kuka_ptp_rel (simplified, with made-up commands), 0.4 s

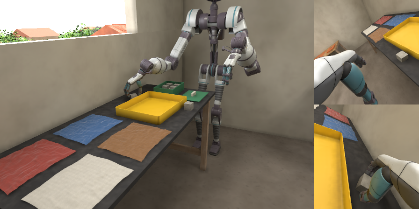R joints 41 12 -9 68 -11 -71 43, 852 -338 51, 4 -2 -100, 79 -61 5, 66, tips 21 15 153, 30 101 155, 6 101 155. L joints 33 25 -3 101 24 -88 8, 723 350 214, 0 0 -100, -100 0 0, 119, tips 21 13 152, 30 -130 154, 6 -130 154. Torso joints 569. Base. Camera 2142 700 565, -79 -50 -35, -53 85 -3

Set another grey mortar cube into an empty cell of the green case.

R: PTP_REL {A1 0.03, A2 -0.01, A3 -0.01, A4 -0.06, A5 -0.01, A6 0.02, A7 0.01}
R: GRIP(56.6)
R: SET_thumb({thumb_x -0.1, thumb_y 5.0, thumb_z 0.0})
R: SET_index({index_x 0.1, index_y -3.2, index_z -0.2})
R: SET_middle({middle_x 0.0, middle_y -4.0, middle_z 0.0})
L: PTP_REL {A1 0.02, A2 0.00, A3 0.00, A4 -0.05, A5 0.00, A6 0.02, A7 -0.02}
